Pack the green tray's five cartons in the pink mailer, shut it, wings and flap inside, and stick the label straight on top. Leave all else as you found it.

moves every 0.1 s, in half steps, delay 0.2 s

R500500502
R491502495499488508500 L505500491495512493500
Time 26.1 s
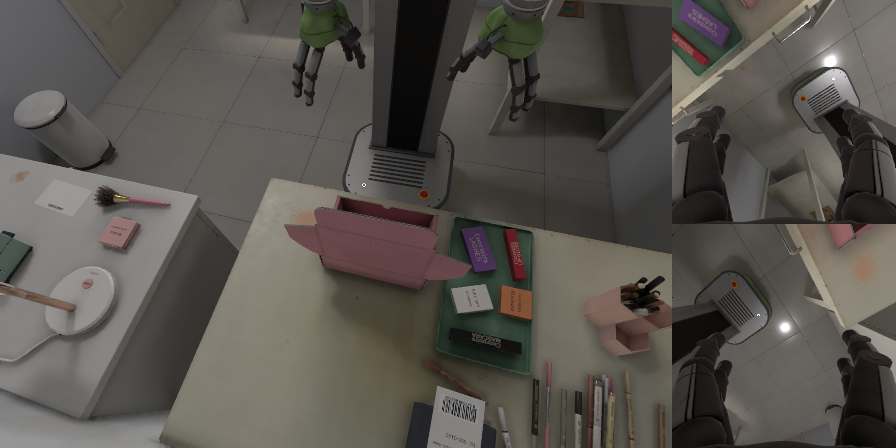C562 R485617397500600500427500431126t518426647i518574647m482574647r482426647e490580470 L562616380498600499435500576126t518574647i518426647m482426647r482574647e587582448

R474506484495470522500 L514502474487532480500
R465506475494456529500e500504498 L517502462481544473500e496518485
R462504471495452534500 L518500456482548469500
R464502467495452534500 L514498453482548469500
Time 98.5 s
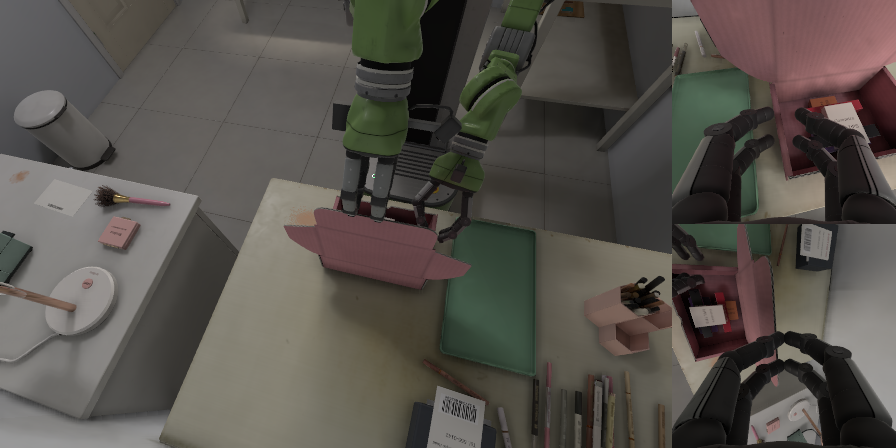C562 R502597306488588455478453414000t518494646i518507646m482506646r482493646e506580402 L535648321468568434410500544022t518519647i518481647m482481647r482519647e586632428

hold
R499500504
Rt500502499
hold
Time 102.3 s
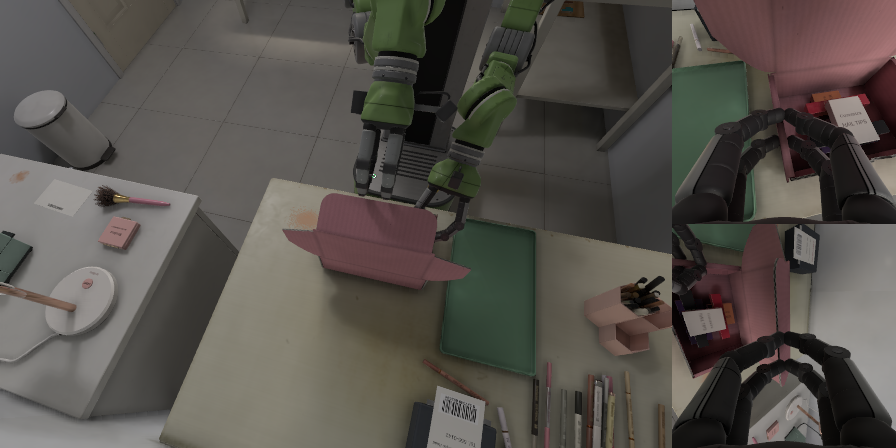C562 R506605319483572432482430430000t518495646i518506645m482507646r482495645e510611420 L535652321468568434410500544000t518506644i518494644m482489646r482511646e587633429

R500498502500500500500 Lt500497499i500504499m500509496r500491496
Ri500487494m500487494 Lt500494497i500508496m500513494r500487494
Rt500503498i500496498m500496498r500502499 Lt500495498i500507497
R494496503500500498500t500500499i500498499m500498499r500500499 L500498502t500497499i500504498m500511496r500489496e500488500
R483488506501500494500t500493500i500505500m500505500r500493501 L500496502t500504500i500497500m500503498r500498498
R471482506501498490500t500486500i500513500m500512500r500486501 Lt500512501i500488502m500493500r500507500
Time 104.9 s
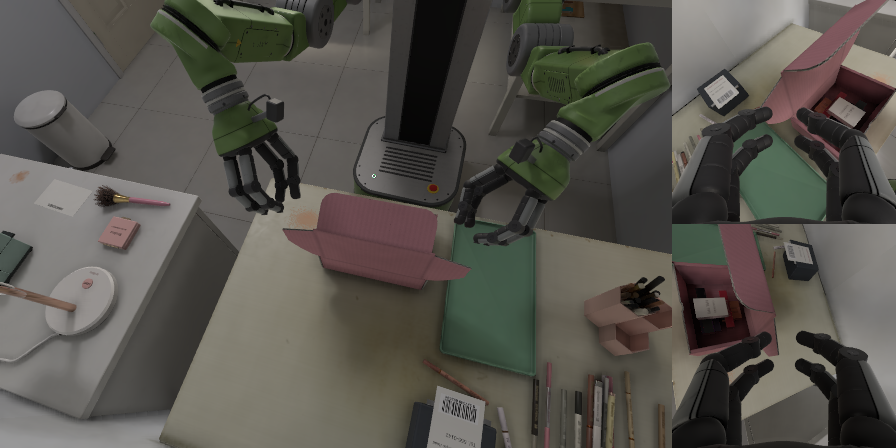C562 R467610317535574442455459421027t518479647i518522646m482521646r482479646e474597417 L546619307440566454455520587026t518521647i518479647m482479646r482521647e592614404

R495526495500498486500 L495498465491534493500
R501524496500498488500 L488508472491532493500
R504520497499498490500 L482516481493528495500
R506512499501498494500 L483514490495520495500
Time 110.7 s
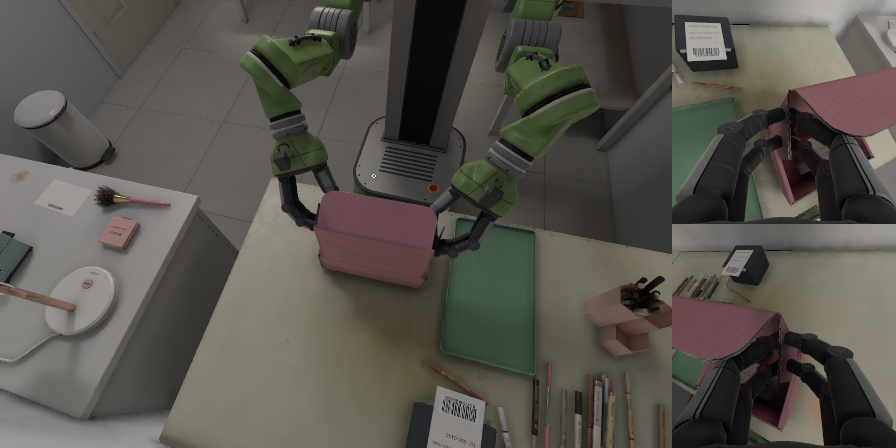C562 R482628318522570432403523493000t518493647i518508645m482509646r482494646e488615429 L531628306449571452419478554000t518508647i518494645m482492645r482506646e583613405

R514520534464508501500 L501516536465490518500
R512524534461504505500 L505520537462496515500
R512526532460500509500 L505524535462498511500
R510528530460498511500 L506526531460500511500i500508497m500511496r500488494
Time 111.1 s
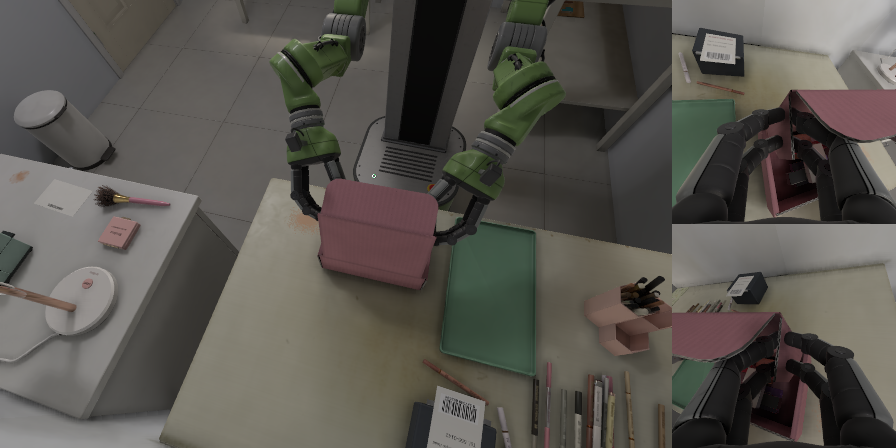C562 R484630324515553417403525498000t518493647i518508644m482508646r482494646e493627444 L531630311448555435415475547000t518508647i518494645m482493645r482507647e587625420

R508530529460498511500i500492498m500489496r500513494 L506528531460502509500
R506534529462498511500 L506532529460502509500
R506534527462498513500 L506534527459504507500
R507536523462496513500 L505536525459504507500
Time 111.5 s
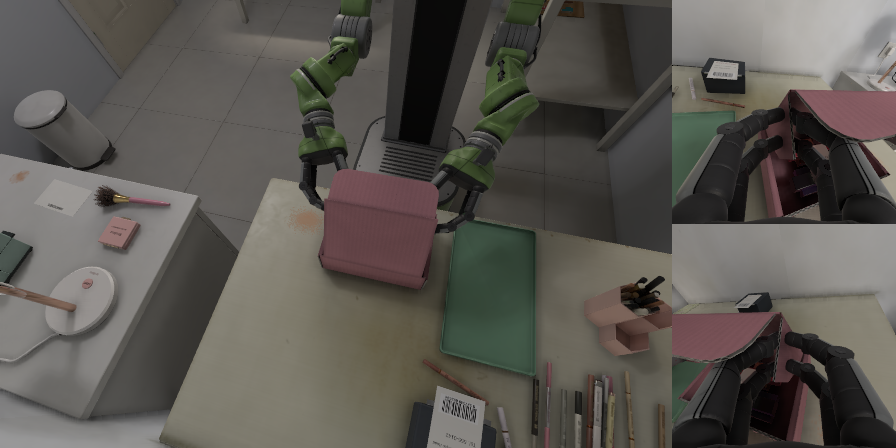C562 R486635329513530405402517492000t518494647i518508645m482508645r482494646e497638460 L533635318445531422416483552000t518508647i518493645m482493645r482507647e592635437

R505538521464496513500 L505536523459502505500
R502534516468498514500 L506534517465502503500
R502530512472500512500 L504530513469502502500
R501526510476500511500 L505526509474500501500
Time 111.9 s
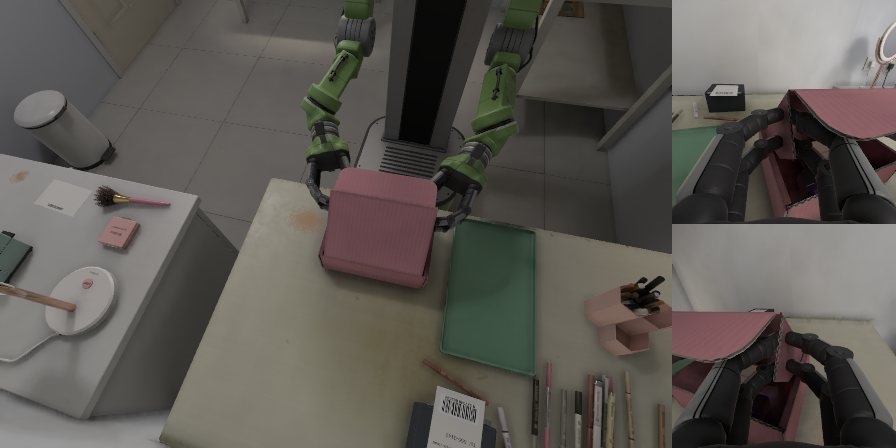C562 R487641334513506401401505487000t518494647i518508645m482509646r482494647e500645470 L534641323443506418418495557000t518507646i518493645m482493645r482507647e595643446

R499516506485500508500 L503516504484500500500
hold
L500502500498500500500
hold
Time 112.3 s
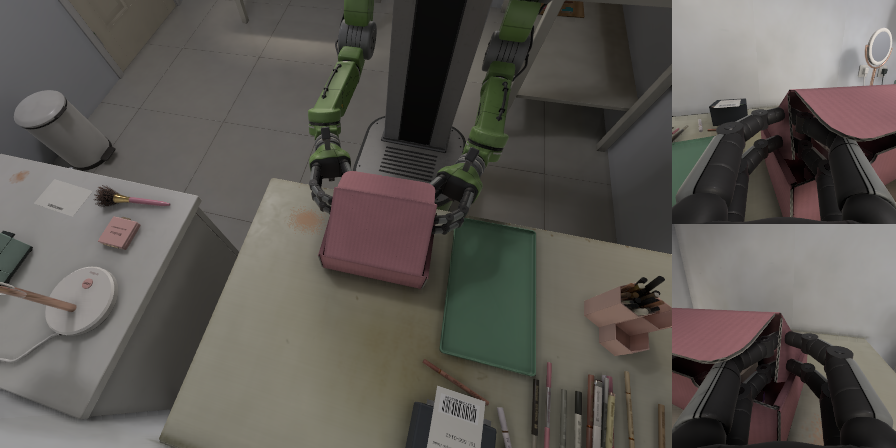C562 R487645336513490401401496487000t518494647i518508645m482509646r482494646e500648472 L535645325443491419418504557000t518508647i518493645m482493645r482507647e596649449

hold
Rt500508496i500494498m500491497r500510495
Rt500503499i500498499m500497499r500503498
Rt500499500i500501500m500501500r500499500
Rt500499500i500501500m500501500r500499500
Rt500498500i500502500m500502500r500499500
Rt500498500i500502500m500502500r500498500 Lt500489495i500508498r500487493
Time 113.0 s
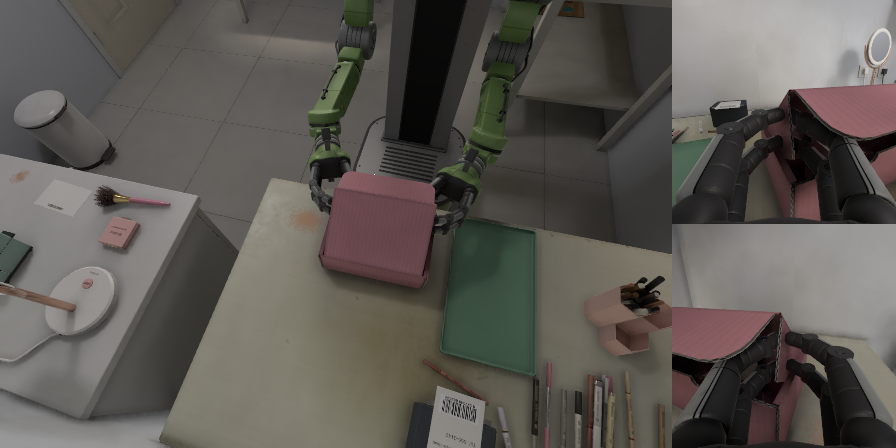C562 R487645336513490401401496487001t518492647i518509645m482510646r482492647e500648472 L535645324443490419418504557000t518508647i518493645m482493645r482507647e596649448

Rt500493500i500506501m500506500r500493500
Rt500489499i500513501m500512500r500488500
Rt500486500i500516501m500515501r500485500
R499500504498500500500t500490500i500511501m500510501
R498500516i500504500m500504500
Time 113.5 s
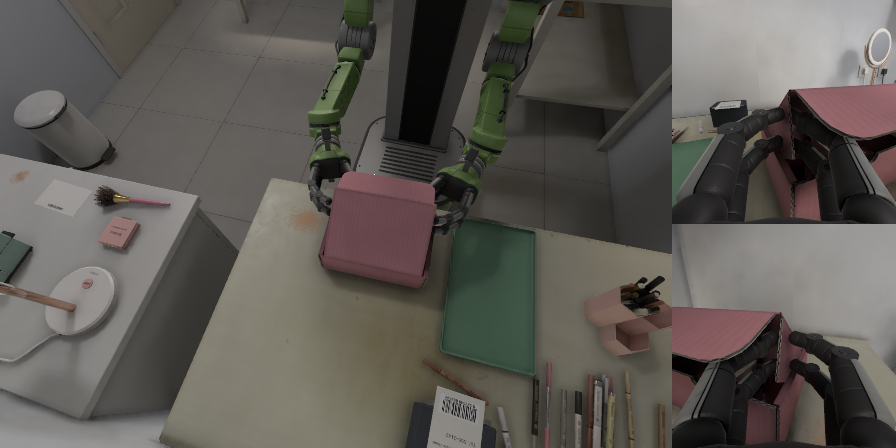C562 R487646336513490401401496487014t518485647i518515646m482516646r482486647e500648472 L535645324443490419418504557000t518508647i518493646m482493645r482507647e596649448

R496502530500500500500
R492502545502500500500
R489502553502498500500
R481498548509494509500
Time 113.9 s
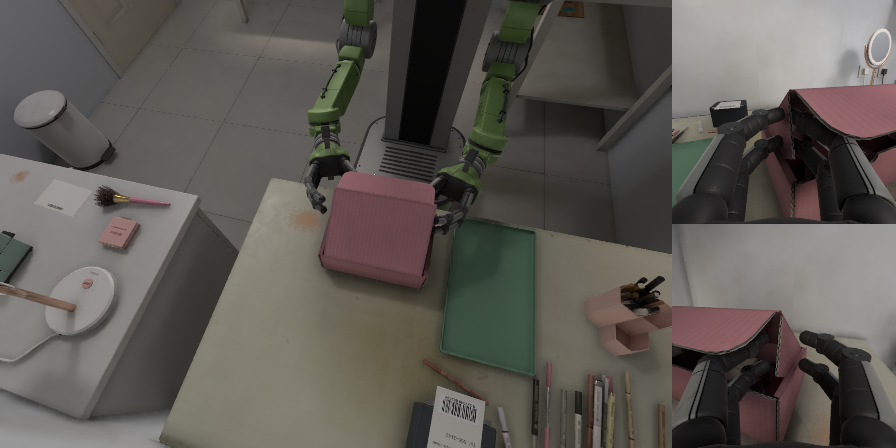C562 R486646339513490401401496487034t518475647i518525646m482525647r482476647e501648475 L535645324443490419418504557000t518508647i518493646m482493645r482507647e596649448

R475496539515488520500e505504511
R474496531521486527500
R478496525522486529500
R485492522522486531500 Lt500488494m499510496
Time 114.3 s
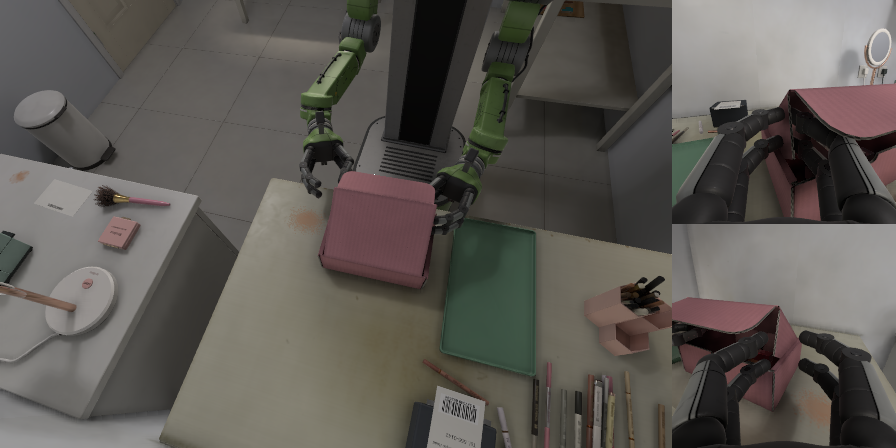C562 R483646349518497402402490482034t518475647i518525646m482525646r482475647e503649481 L535645324443490419418504557000t518508647i518493646m482493645r482507647e596649448

R489492523520486531500
R493490521520486531500
R495488520520486533500
R498486518518488533500
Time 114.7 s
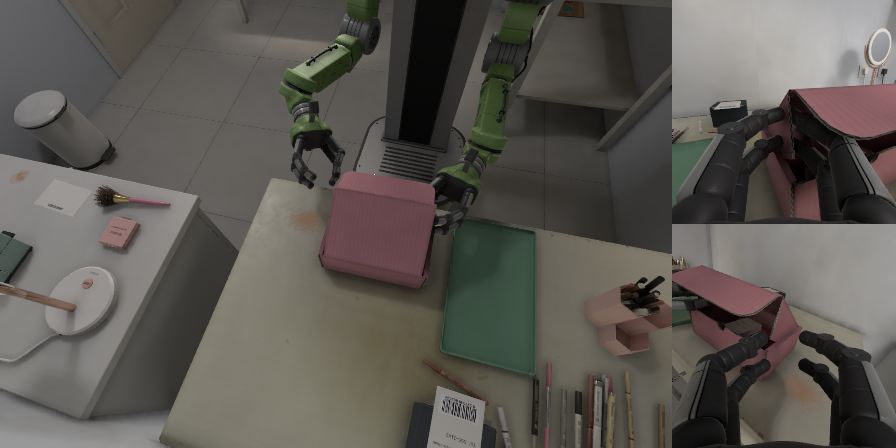C562 R479646354526517405409472470034t518475647i518525646m482525646r482475647e502648479 L535645324443490419418504557000t518508647i518493646m482493645r482507647e596650448

R500484518518488533500
R506480517518486533500
R512476514518486531500
R521472511518486531500
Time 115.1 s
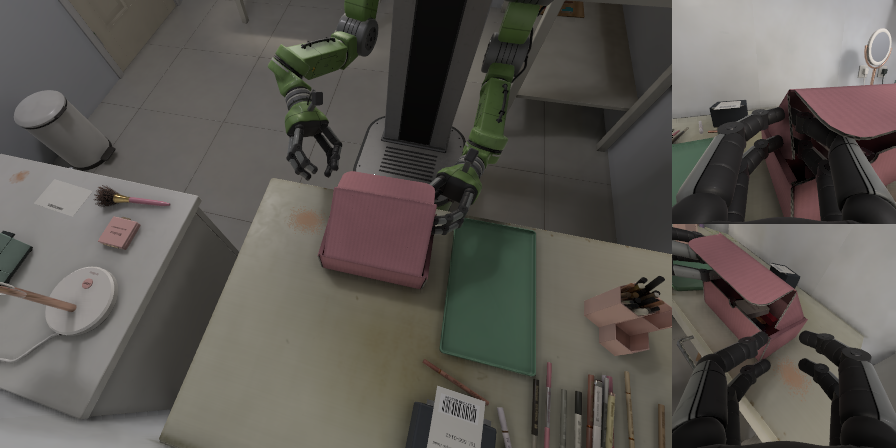C562 R479644358528536411420457457034t518475647i518525646m482525646r482475647e500647475 L535645324443490419418504557000t518508647i518493646m482493645r482507647e596650448

R529466506518486533500
R549454498518486533500
R568444491516486532500
R585442481514488532500
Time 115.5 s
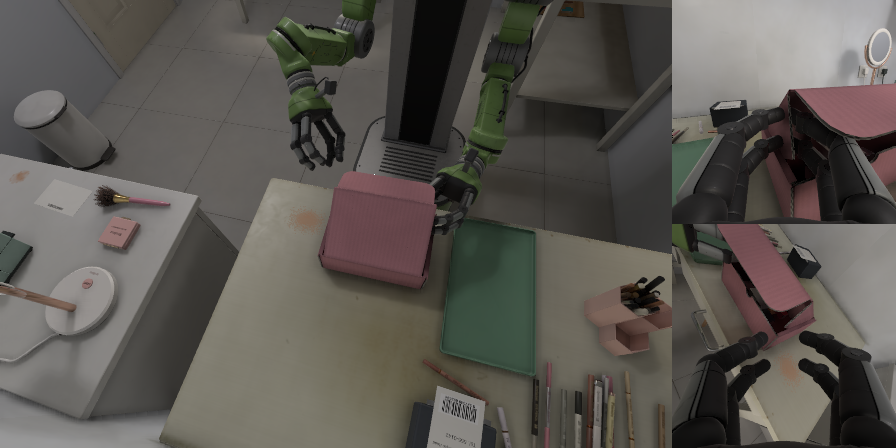C562 R482639360526553420437447444034t518475647i518525646m482525646r482475647e497644470 L535645324443490419418504557000t518508647i518493646m482493645r482507647e596650448

R593448472512492534500 Lm499509497r499486493
R592460464510494534500
R584470461509494536500
R572484457511494538500e542472431
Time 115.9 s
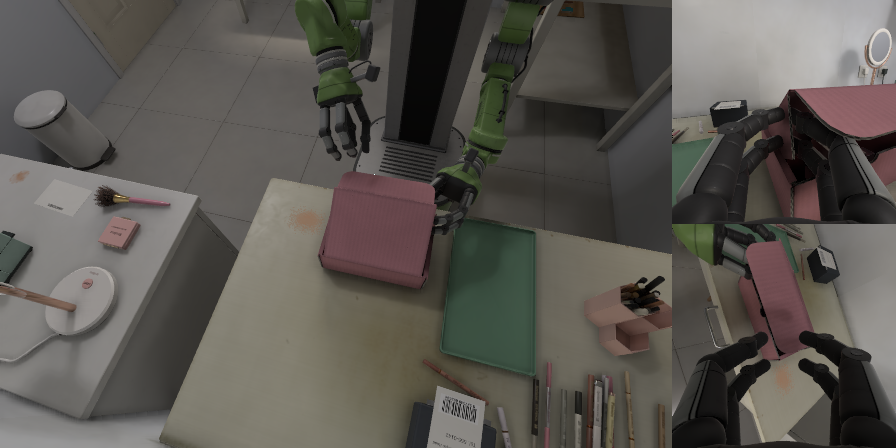C562 R498628357517567427455440434034t518475647i518525646m482525646r482475647e498639458 L535645324443490418418504557000t518508647i518493646m482493645r482507647e596650448

R564496456509496538500e547476438
R554510455507500535500e547482452
R544520457506502531500e541490463 Le500498498
R529528464501504522500
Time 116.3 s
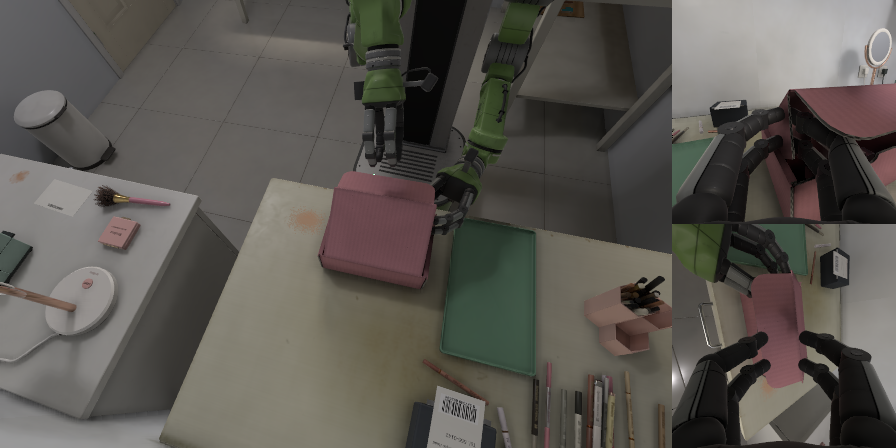C562 R514625348500574433475435428034t518475647i518525646m482525646r482475647e507633443 L535645324443490418418504557000t518508647i518493646m482493646r482507647e596650448

R516532474496506512500
R504522488
R500508498498502502500
hold
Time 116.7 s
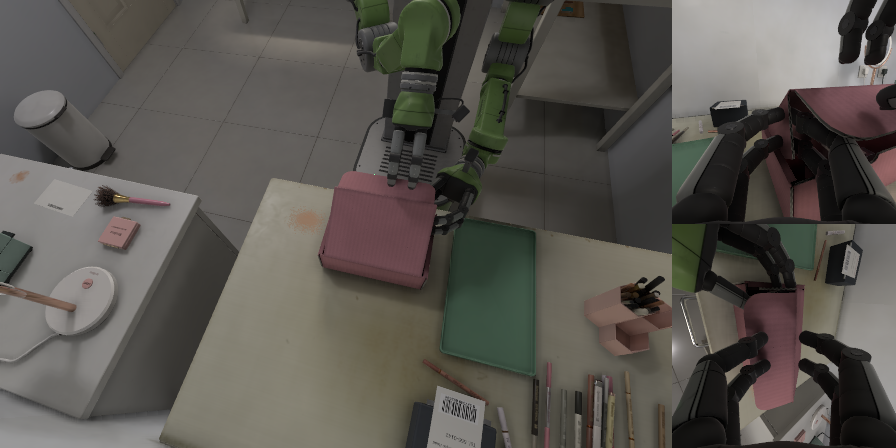C562 R520630340486575435484433427034t518475647i518525646m482525646r482475647e514632438 L535645324443490419418504557000t518508647i518493646m482493646r482507647e596650448

hold
Rt500499500 Lt500491495i500506498m499507497r499489494
Lt500497498i500502499m500502499r500496498
Lt500501500i500499500m500499500r500501500
Rt500498500 Lt500501500r500501500
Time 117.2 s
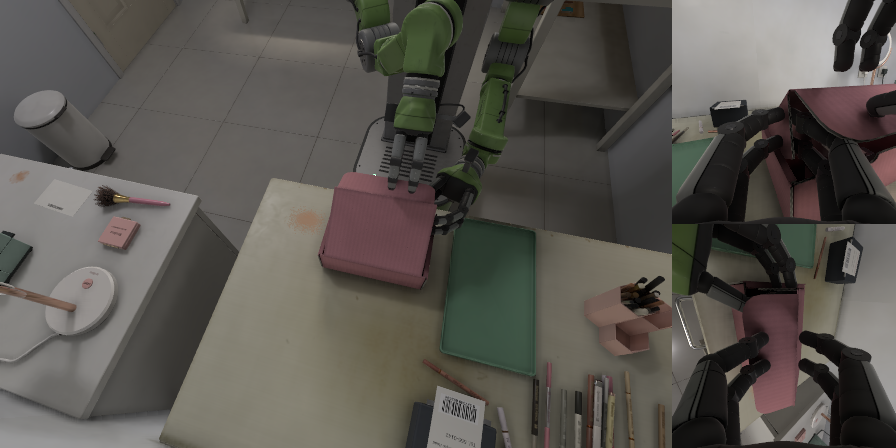C562 R520631339484574434484433428033t518476646i518525646m482525646r482475647e514632439 L535645324443490419418504557000t518509647i518493646m482492645r482508647e596650448

Lt500501500i500498500m500498500r500501500
Lt500502500i500497500m500497500r500502500
Lt500506499i500494500m500494500r500506499
L501498504t500512500i500489501m500488501r500511500
L508498513t500515499i500488501m500488501r500512500
L517500524t500513499
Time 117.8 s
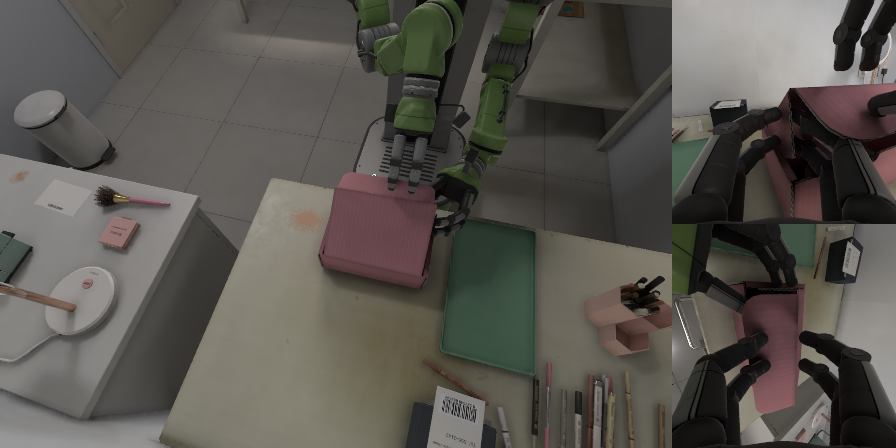C562 R520631339484574434484433428034t518475646i518525646m482525646r482475647e514632439 L535646324443490419418504557010t518514646i518488646m482487646r482512647e596650448

Rt501498501r500499500 L525502538t500509499m500496500
L533502543502502502500t500504500
L544498532512506504500t500501500
L550494517524508505500t500498501
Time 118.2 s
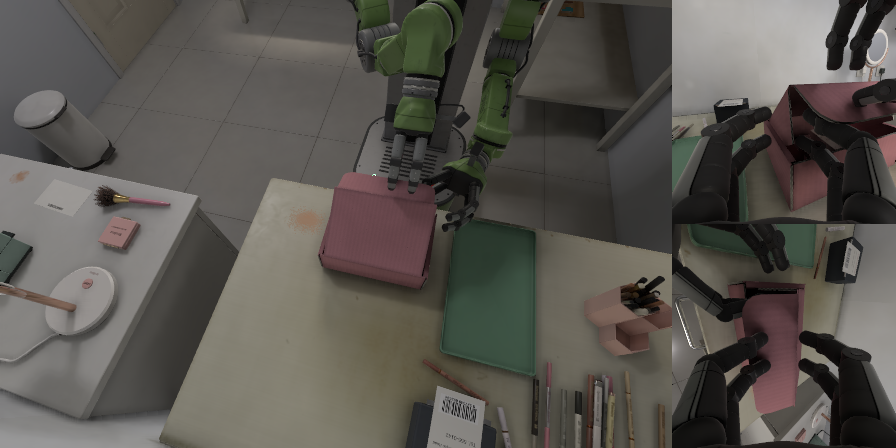C562 R520631339484574434484433428034t519475646i518525646m482525646r482475647e514632439 L539646330443491419418504557035t518529646i518478647m482477647r482523647e598650453

L546496506533506506500t500495501
L536496499538504505500t500495501
Rt499499500e500498500 L530496490540502503500t500496500e494498481
L526496483540500503500
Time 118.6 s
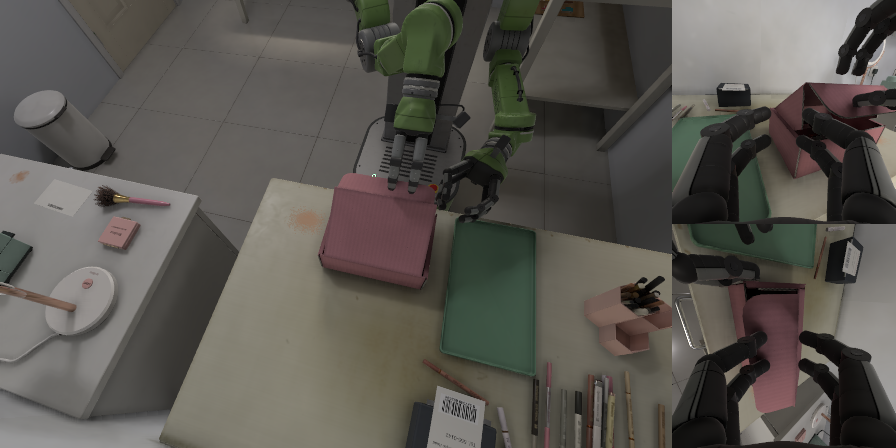C562 R520631339484574434484433428035t519474647i518525646m482525646r482475647e514632439 L549646333439503421421490561033t518526647i518478647m482477646r482523647e598648459

Rt499500500 L522496473540498501500
L517494462540498499500
Rt500501500 L512494443540498499500
L506492426538498499500
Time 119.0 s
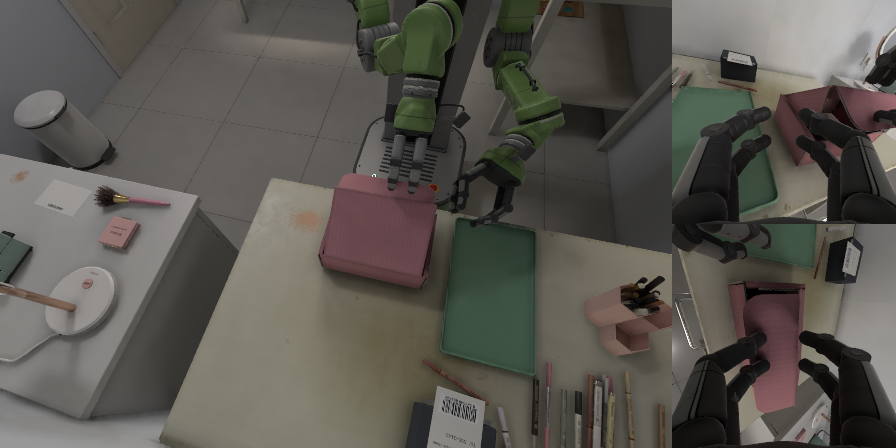C562 R520631339484574434484433428035t518474647i518525646m482525646r482475647e514632439 L554646328439524425421473555030t518524647i518478647m482477646r482523647e597647453

L492490406538496499500
L479490398537496497500
L467488401537492497500
L458488410537490497500
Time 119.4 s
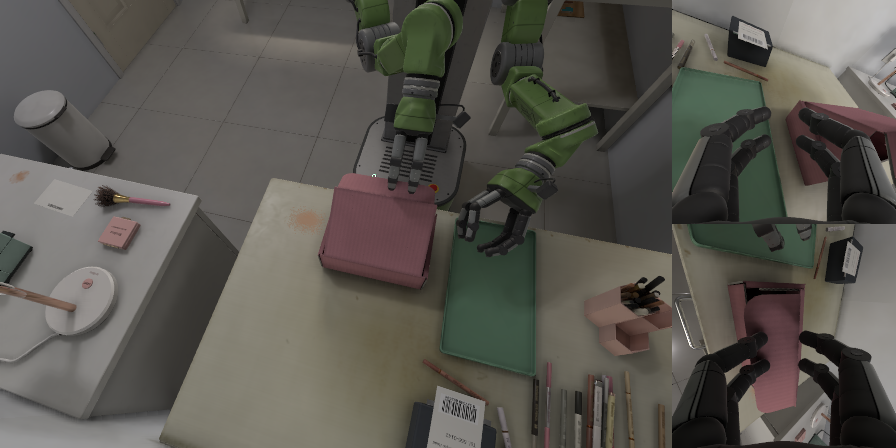C562 R520631339484574434484433428034t518475647i518525646m482525646r482475647e514632439 L554646311440544434420459544030t518524647i518478647m482477646r482523647e596642430

L453494427537488495500
L453500445535488495500
L454506464535486495500
L457512478535486495500
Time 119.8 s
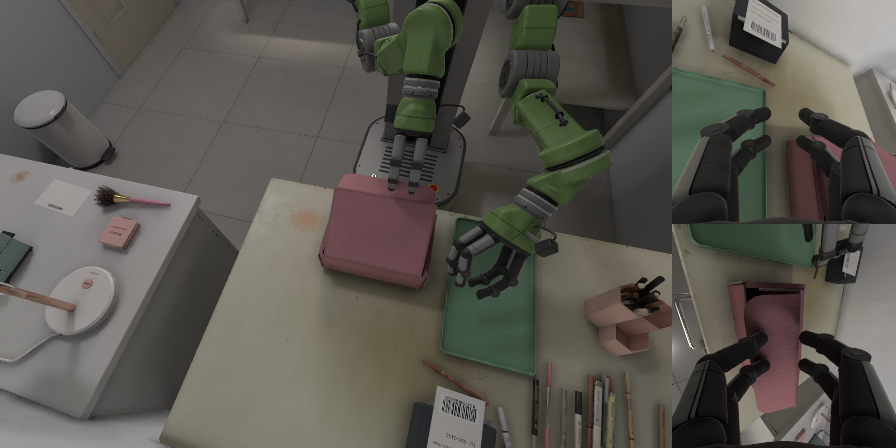C562 R520631339484574434484433428034t518475647i518525646m482525646r482475647e514632439 L546645293446563444417451526030t518524647i518477647m482477646r482523647e591629404

L459518490535484497500
L462524501535484497500
L466530510535482497500
L471536518533480496500
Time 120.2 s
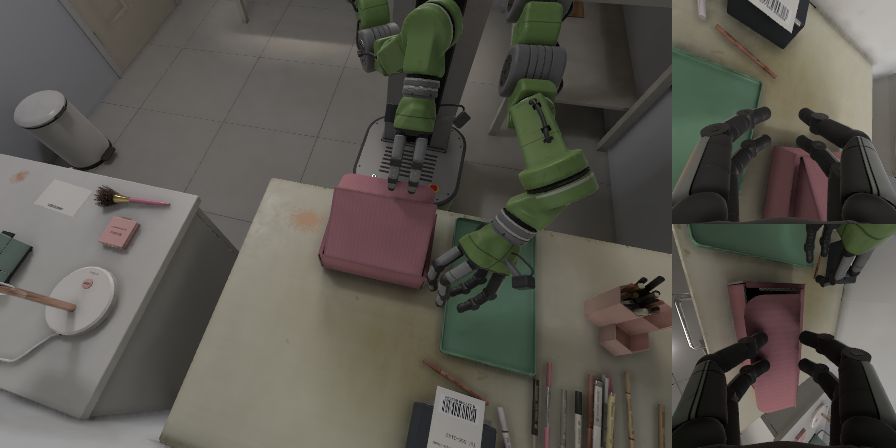C562 R520631339484574434484433428034t518475647i518525646m482525646r482475647e514632439 L538649289453577457414450505030t518524647i518477647m482477646r482523647e584616391

L479536523525480497500
L485532524515482496500
L494520517506490497500
hold
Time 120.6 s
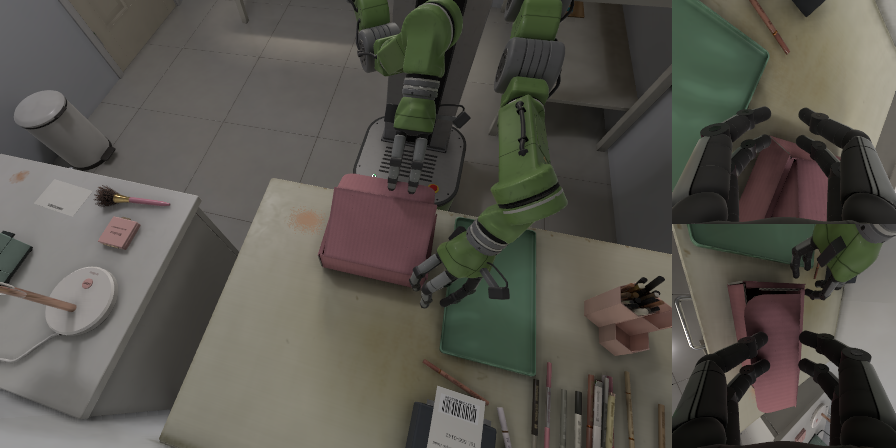C562 R520631339484574434484433428034t518475647i518525646m482525646r482475647e514632439 L532657293460586468414453482030t518524647i518477647m482477646r482523647e579610387

L500498502500500500500
hold
R498500500 L500498502
R497512490494502499500 L499498504
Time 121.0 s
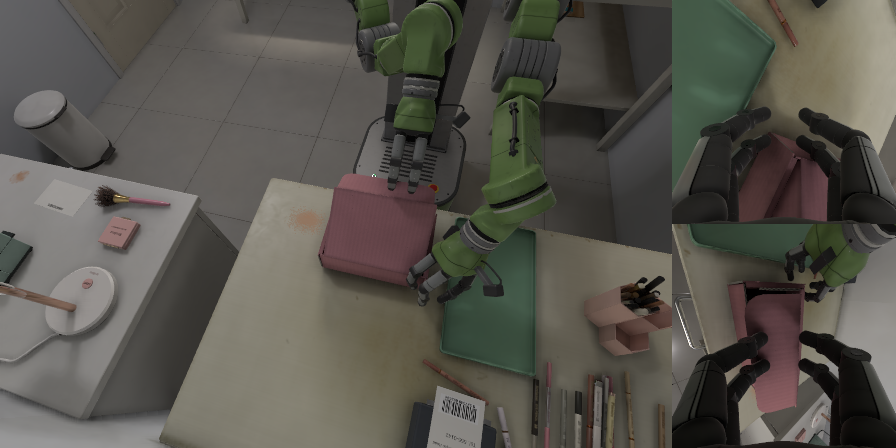C562 R520631339484574434484433428034t518475647i518525646m482525646r482475647e514632439 L532659294462587468414454479030t518524647i518478647m482477646r482523647e578611388

R495526477490502501500 L501498504500500502500
R492530469492502503500 L501498504
R490528466494502503500 L501498504
R493532475e499500496 Le498510498
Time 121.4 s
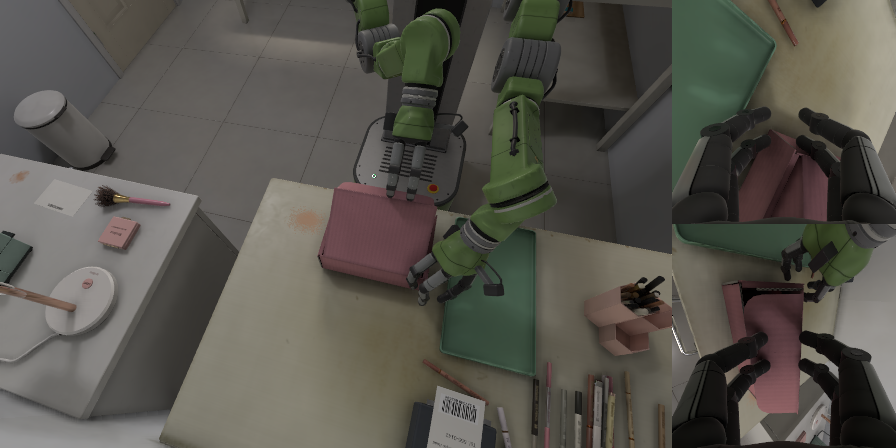C562 R519635336483571432483430431034t518475647i518525646m482525646r482475646e513634440 L532659294461587468414454479030t518524647i518477647m482477646r482523647e578611388

R496534487r500501500
R498532500r500501500 L499498506r500499499
R499530508
R502526512 L499498506r500498499
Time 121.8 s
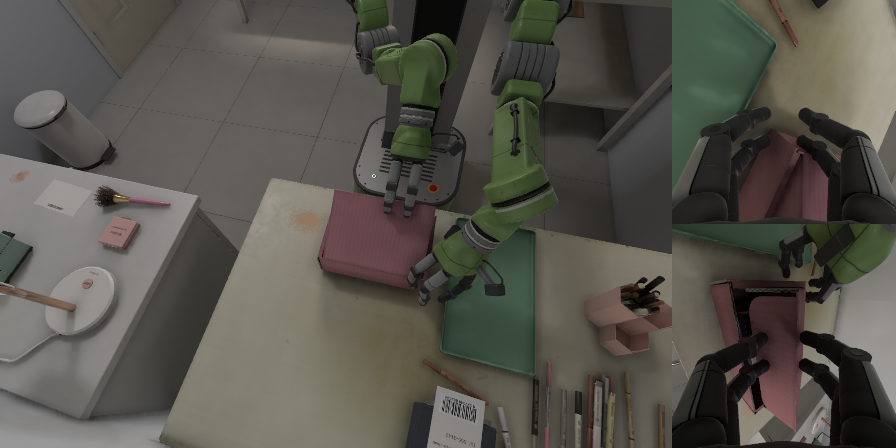C562 R518641331482570431483428432035t518475647i518525646m482525646r482474646e513634440 L532659294461587468414453478030t518524647i518477647m482477646r482524647e578613388

R502524512i500499501
R501516508
hold
Rt500501499m500498500r500502500
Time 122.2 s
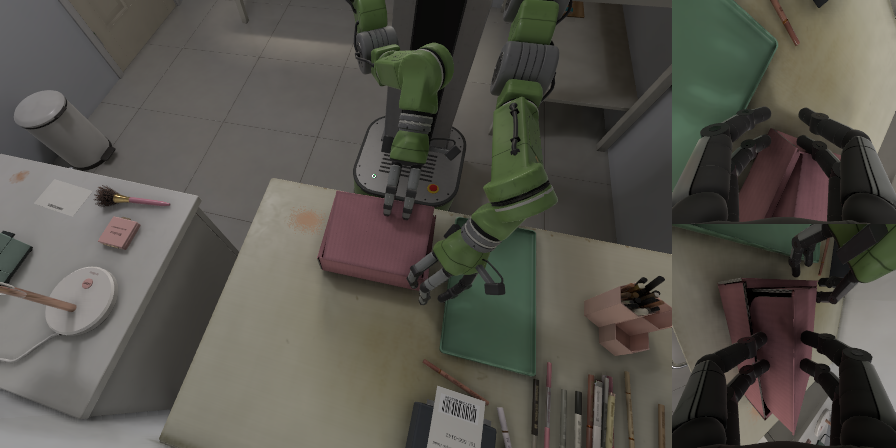C562 R519645333482569430483428433037t518474647i518527647m482526646r482474647e512637443 L532659295461587468414454478030t518524647i518478647m482477646r482524647e578613388

Rt501502499i500497499 Lr500498499
R500502502502498498500m500497500 L500496502500502500500t500497500i500501500m500502500r500496500
R499502504515498496500i500497499m500497501 L511486493495512493500t500497499i500506498m500504499r500495499
R499500506531498492500t500502500 L522476483490524487500t500494498i500511496m500510497r500490497
R499500506540498491500i500496499m500497500r500503500 L527476479486530482500t500491497i500514495m500514496r500486495
R499504506540498491500r500502500 L524480483484532482500t500501501i500496501m500498501r500502501
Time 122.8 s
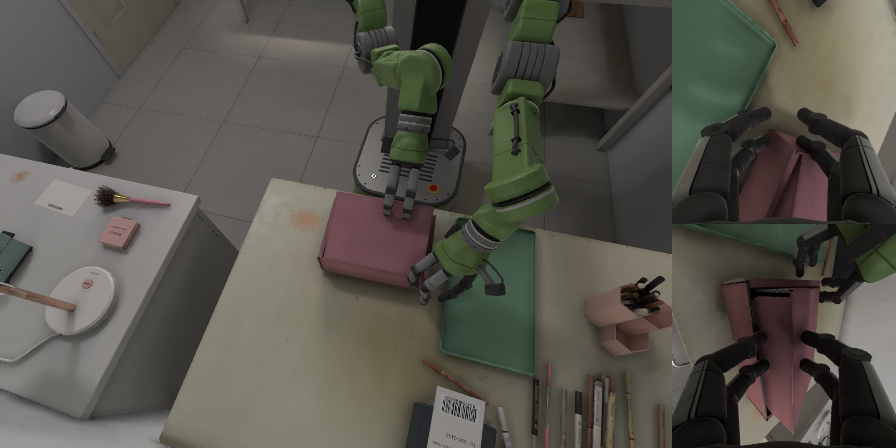C562 R519646333484572433483431430036t519474646i518526647m482526647r482474647e512636442 L533658294462587469413455482026t518521646i518479647m482479646r482522647e578612388

R499514506533500492500t499500500m500497499r500499500 L522482489481530479500i500492503r500507503
R499522508525500493500t500499500 L519480492479528479500r500508503
R501528510515500496500r500499500 L518484498481528479500
R501530508506500497500 L520482501480528481500
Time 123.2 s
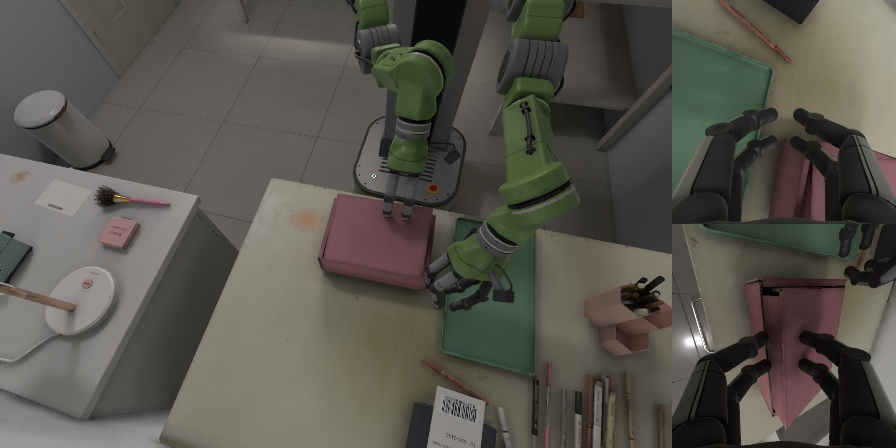C562 R519648335489588454480452414033t519476646i518525646m482525647r482476647e512627431 L539654290466588466406466506020t518519646i518483645m482483646r482518646e579609385

R501528506 L520484503478528481500
R499518504 L520484503477526479500
R499504504i500499500 L519486507477526479500
R500492502 L519484509477526479500
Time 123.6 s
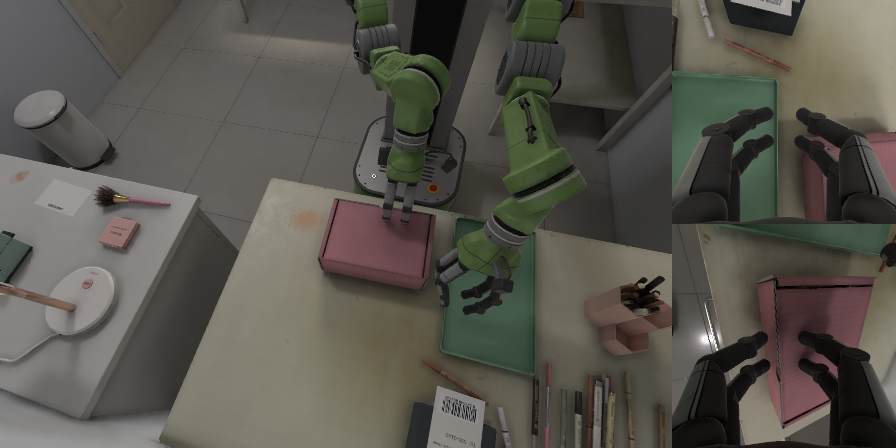C562 R519654336491591460479459411033t519475646i518524646m482525647r482475647e512627431 L543650289471587460406483530025t518521647i518480646m482480646r482521647e580612388

R500474502 L517486510477524479500
R498456502501502496500i500499500 L515486512477522479500
R492448503500506484500i500501500m500501500 L513488512475522478500
R485452506498512471500i500502500 L510488513475522478500
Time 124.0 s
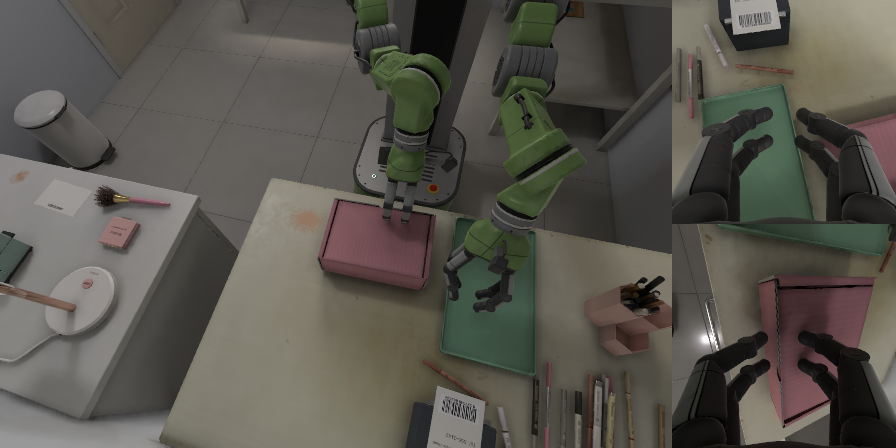C562 R519652336491591460479459411032t519475646i518523646m482524647r482475647e512627431 L547648290476583450412504548025t518521647i518479646m482480646r482521647e581618393

R477460507497514463500m500502500 L508490513475522478500
R470468510497514461500 L507492511475520478500
R464470511497514461500 L507494509475520478500
R458474515499514464500 L507494509475520478500
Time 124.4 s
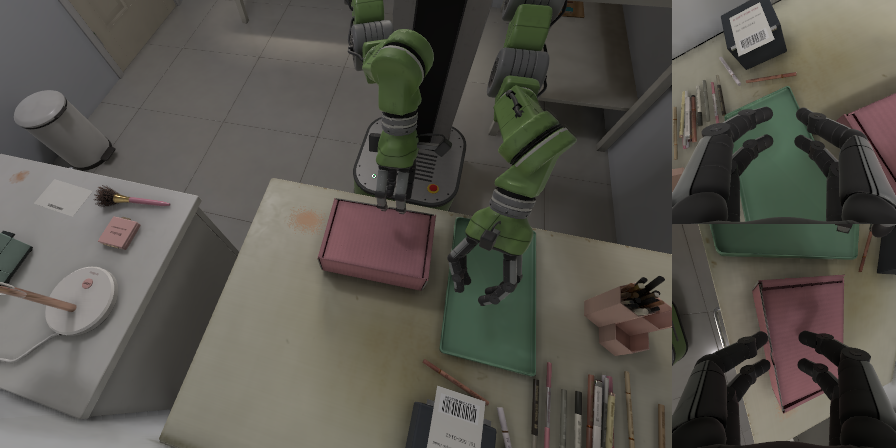C562 R517643337504591459466463414034t519475646i518525646m482524647r482475647e508623429 L550645292479576439424526559025t518521647i518479646m482480646r482521647e582625400

R445474517499514464500 L505494511473520478500
R435476520497514463500 L503494510473520476500
R428480523497514461500 L503494508475520476500
R428482523497514461500 L505496509475520476500
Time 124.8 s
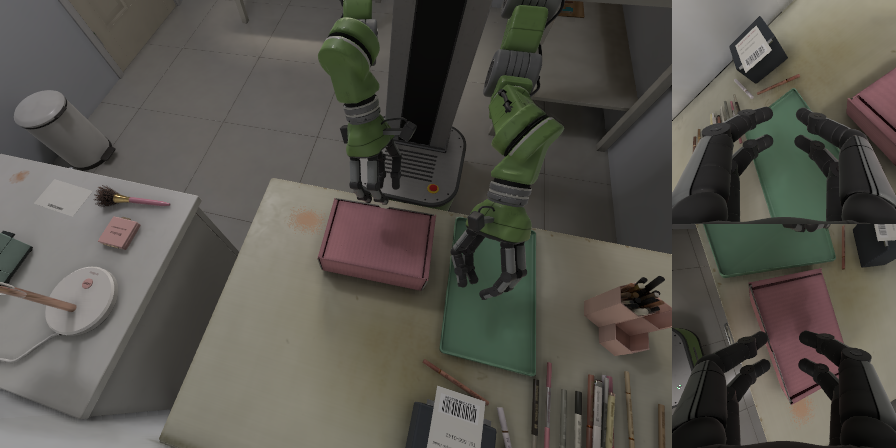C562 R509637339524587456449473419034t519475646i518525646m482525647r482475647e499623432 L551644293481567428439549562025t518521647i518479646m482480646r482521647e584631407

R439486520497512463500 L505496507475520476500
R451492518497512463500 L505496507475520476500
R464494511498512467500 L505496507475520476500
R475496509499510476500 L505496509475520476500
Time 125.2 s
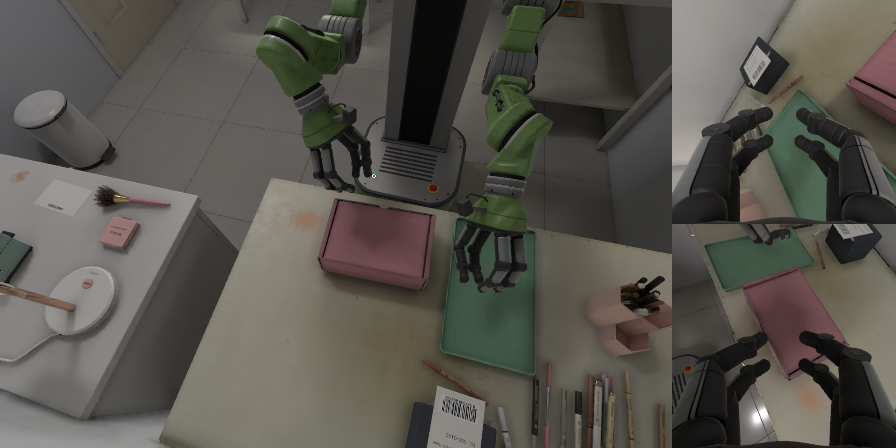C562 R495633343542576451435488425034t519475646i518525646m482525647r482475647e489624438 L552643294480556420458569559025t518521647i518479646m482479646r482521647e585636413

R487498506498506486500 L505496509475518474500
L505494507473518474500
L503494508475518474500
R502498500 L505494509475518474500
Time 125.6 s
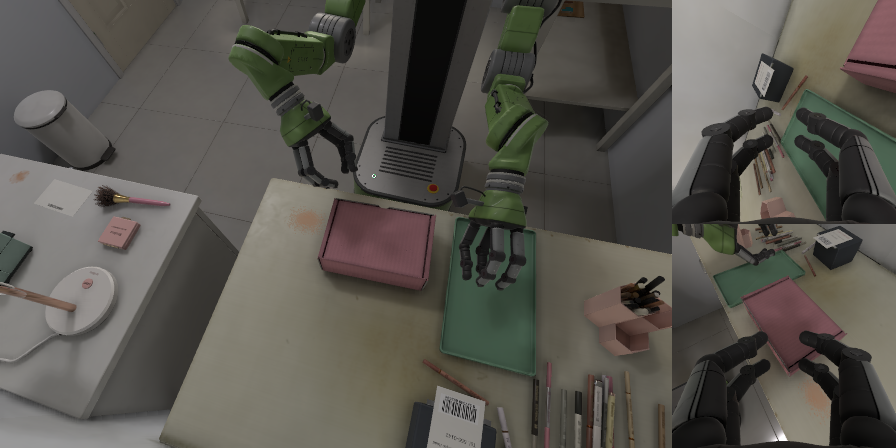C562 R489632345552567447429499430034t519475646i518525646m482525647r482475647e485625441 L553642295478545414480585549025t518521647i518479646m482479646r482521647e587639419

L505494509477516475500
L505494509481514479500
L503494506487508488500
hold
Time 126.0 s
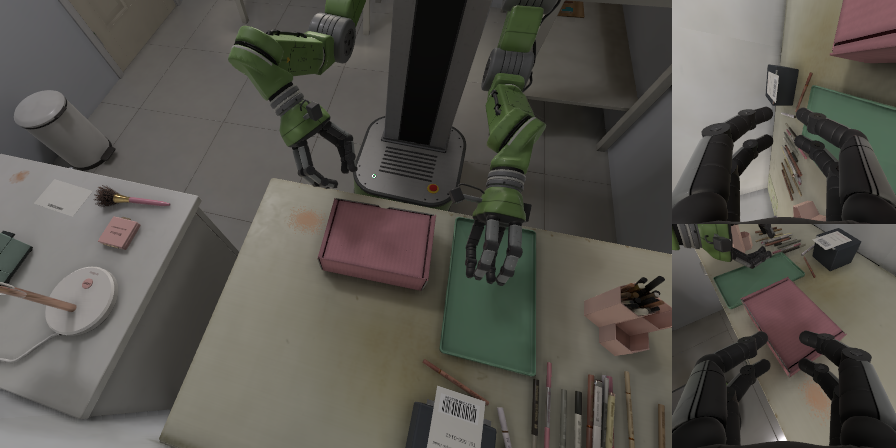C562 R489632345552567447429499430034t519475646i518525646m482525647r482475647e485625441 L553640297474534410502594535025t518521647i518479646m482479646r482521647e589642424

hold
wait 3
R502500500
hold
hold
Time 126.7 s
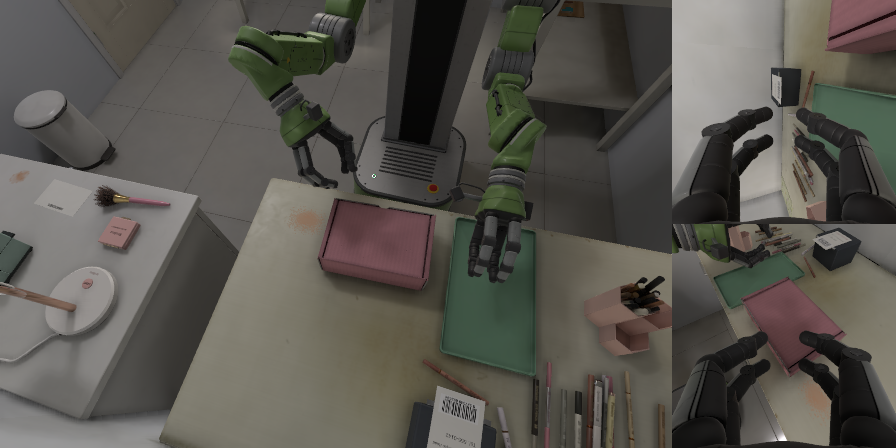C562 R489632345552567447429499430034t519475646i518525646m482525647r482475647e485625441 L554640297472531409508595529025t518521647i518479646m482479646r482521647e590643426

R502498502
hold
B503500500
B512500500
B525500500
B537500500
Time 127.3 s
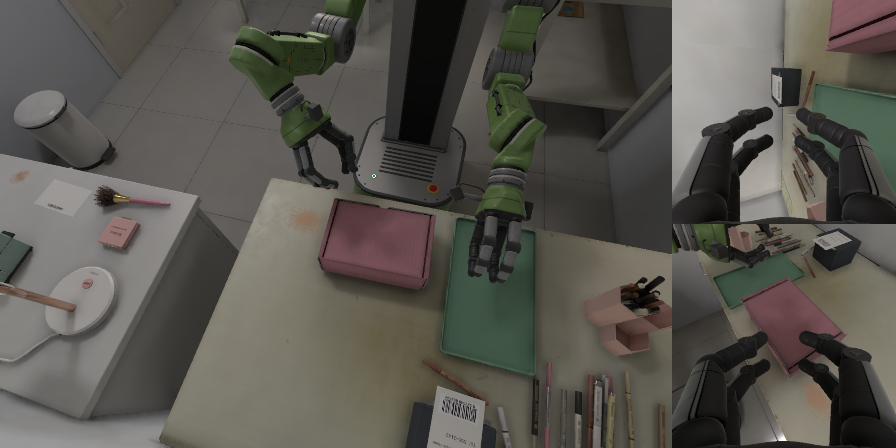C562 R489632344552567447429499430034t519475646i518525646m482525647r482475647e485625441 L553639297472530409508595529025t518521647i518479646m482479646r482521647e590643425

B544501500
B548501500
B547501500
B541500500
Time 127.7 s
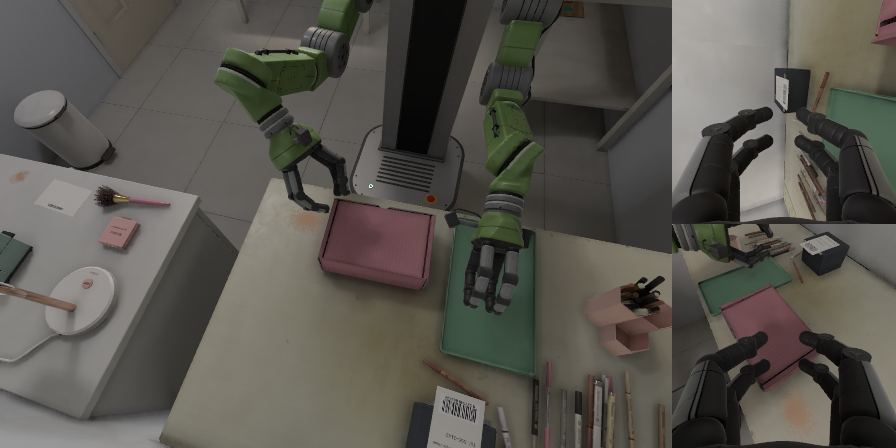C562 R485632329552567447429499430034t519475646i518525646m482525647r482475647e481625428 L549640281472531409508595530025t518521647i518479646m482479646r482521647e586643412

B531500500
R501494508500500500500 B518500500
hold
R503494508
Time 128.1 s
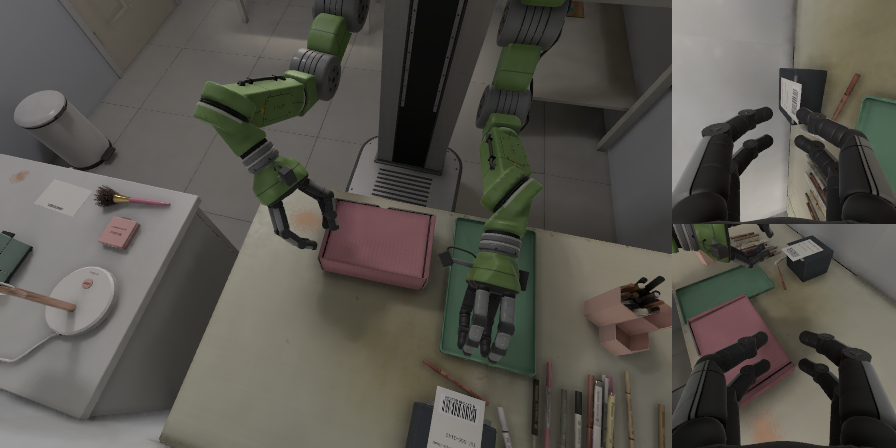C562 R480632313552567447429500430034t519475646i518525646m482525647r482475647e476625411 L544640265472531409508595530025t518521647i518479646m482479646r482521647e581643396

hold
hold
hold
hold
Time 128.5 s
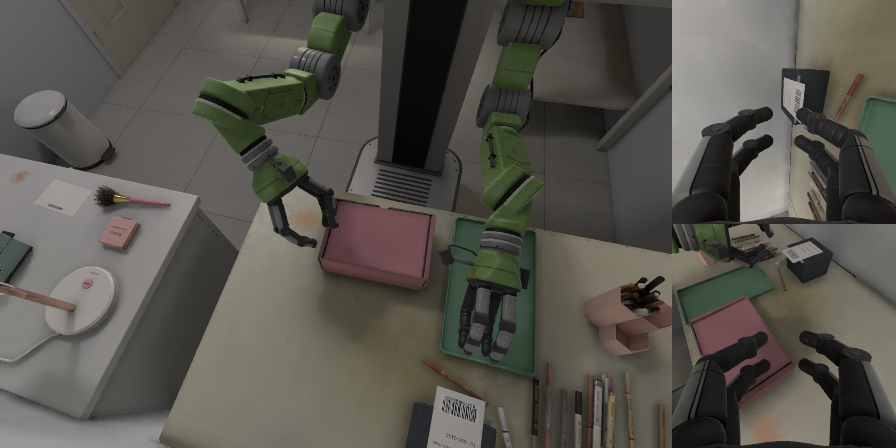C562 R481631314552567447429499430034t519475646i518525646m482525647r482475647e476625410 L545639267472530409508595529025t518521647i518479646m482479646r482521647e581643395

hold
hold
hold
L502498502
